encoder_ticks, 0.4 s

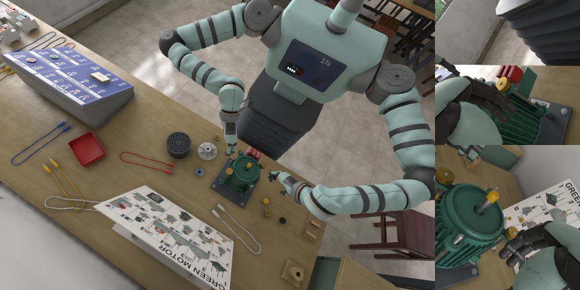R joints 53 57 -57 132 70 -84 73, 392 -101 990, -1 -1 -100, 82 57 -1, 40, tips 13 13 105, 20 66 105, 6 66 105. L joints 71 55 -72 95 141 -81 -51, 422 123 983, 0 1 -100, 49 87 1, 39, tips 13 -13 104, 20 -65 105, 5 -66 106. Torso joints 314. Base. Camera 748 -48 1659, -45 -11 -89, -51 85 15
2652,2692,1402,3548,2842,1091,2883,40,13,13,105,20,66,105,6,66,105,2856,2671,1234,3130,3657,1125,1467,39,13,-13,104,20,-65,105,5,-66,106,314,0,0,2048

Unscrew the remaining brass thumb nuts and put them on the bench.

2740,2553,1375,3395,2838,991,3018,40,13,13,105,20,66,105,6,66,105,2903,2585,1222,3151,3694,1042,1457,39,13,-13,104,20,-65,105,5,-66,106,314,0,0,2048
